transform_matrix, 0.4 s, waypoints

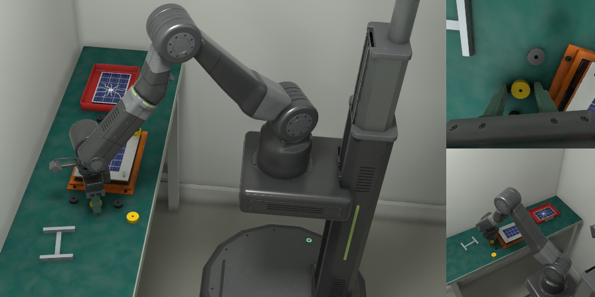R 550 169 15, -1 0 -100, 35 -94 0, 46. Base. Camera 167 1401 1376, 3 -74 -68, -100 -8 4
matrix: 0.936 0.353 -0.005 0.550 0.353 -0.936 0.002 0.169 -0.004 -0.004 -1.000 0.015; gripper: 0.046
base: 0.000 0.000 0.000

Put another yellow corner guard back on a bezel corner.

matrix: 0.936 0.353 -0.004 0.550 0.353 -0.936 0.003 0.169 -0.002 -0.004 -1.000 0.015; gripper: 0.024
